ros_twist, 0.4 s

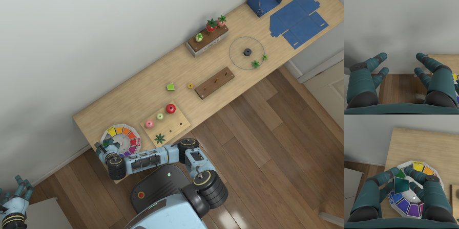R 443 19 111, 60 10 -79, 16 -99 0, 9, tips 19 -13 131, 19 13 131, -19 24 131, -19 -23 132. L 470 329 323, 82 0 -58, 0 -100 0, 58, tips 19 37 131, 19 -37 131, -19 -37 131, -19 37 131. Base. Camera 219 -184 1213, 15 -12 -98, -58 -81 1

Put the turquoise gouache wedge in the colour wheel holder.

right_twist: {linear: {x: -0.007, y: 0.031, z: -0.064}, angular: {x: -0.01, y: -0.02, z: -0.19}}
right_gripper: {position: 0.009}
right_thumb: {thumb_x: 0.000, thumb_y: 0.000, thumb_z: 0.000}
right_index: {index_x: 0.000, index_y: 0.000, index_z: 0.000}
right_middle: {middle_x: 0.000, middle_y: 0.000, middle_z: 0.000}
right_ring: {ring_x: 0.000, ring_y: 0.000, ring_z: 0.000}
left_twist: {linear: {x: 0.000, y: 0.001, z: 0.000}, angular: {x: 0.00, y: 0.00, z: 0.00}}
left_gripper: {position: 0.058}
left_thumb: {thumb_x: 0.000, thumb_y: 0.000, thumb_z: 0.000}
left_index: {index_x: 0.000, index_y: 0.000, index_z: 0.000}
left_middle: {middle_x: 0.000, middle_y: 0.000, middle_z: 0.000}
left_ring: {ring_x: 0.000, ring_y: 0.000, ring_z: 0.000}
cmd_vel: {linear: {x: 0.000, y: 0.000}, angular: {z: 0.000}}
